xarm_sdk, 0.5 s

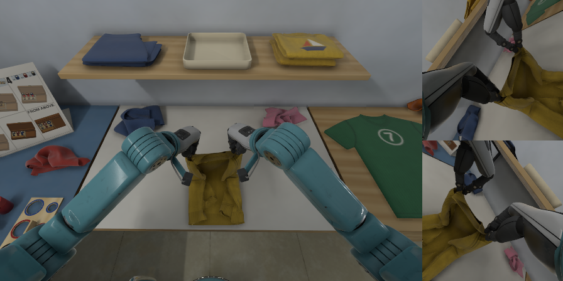R 471 -75 188, 21 0 -98, 86 47 18, 0, tips 12 40 126, 23 49 125, 2 53 127. L 467 58 181, 21 0 -98, -86 47 -19, 0, tips 13 -37 126, 19 -50 125, 4 -49 125. Base. Head 0 50. Camera 119 0 645, 65 0 -76, 0 -100 0
right.set_servo_cartesian([470.6, -75.2, 188.2, 169.3, 5.7, 117.3])
right.set_gripper_position(0)
right.move_thumb(12.3, 39.7, 125.6)
right.move_index(22.8, 49.0, 125.2)
right.move_middle(2.5, 53.2, 126.9)
left.set_servo_cartesian([467.1, 58.5, 181.3, -169.1, 5.9, -117.6])
left.set_gripper_position(0)
left.move_thumb(13.2, -37.0, 125.8)
left.move_index(18.7, -49.7, 125.3)
left.move_middle(3.8, -48.5, 125.0)
base.move(0.0, 0.0, 0.0)
head.move(0.0, 49.7)

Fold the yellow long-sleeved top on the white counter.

right.set_servo_cartesian([434.9, -76.7, 171.0, 167.4, 6.6, 117.2])
right.move_thumb(17.1, 63.5, 116.9)
right.move_index(19.7, 37.9, 120.3)
right.move_middle(4.3, 42.9, 121.5)
left.set_servo_cartesian([435.2, 58.4, 164.7, -167.0, 7.0, -117.4])
left.move_thumb(17.6, -62.7, 116.0)
left.move_index(19.0, -35.1, 119.5)
left.move_middle(4.5, -42.7, 122.0)
base.move(-0.1, 0.0, 0.0)
head.move(-0.1, 49.5)
